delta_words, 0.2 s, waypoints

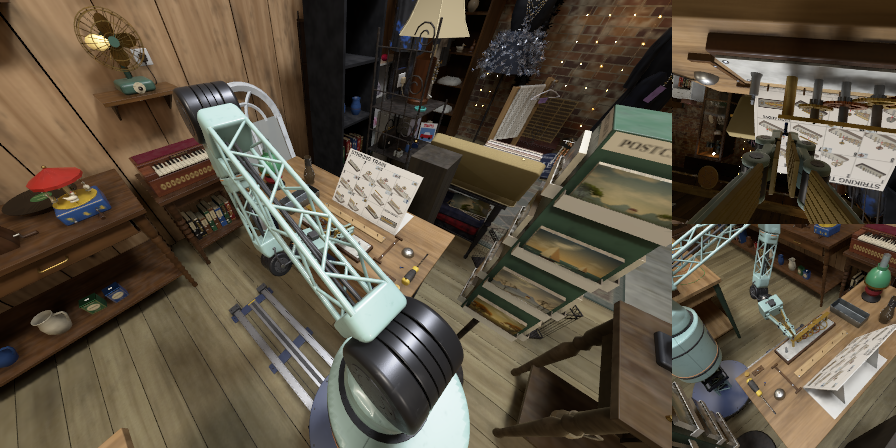R 52 698 672, 77 18 62, -63 0 78, 8. Base. Camera 1598, 0 70 71, 100 0 0

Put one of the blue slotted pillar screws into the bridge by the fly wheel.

R left 1 down 2 near 1 close 2
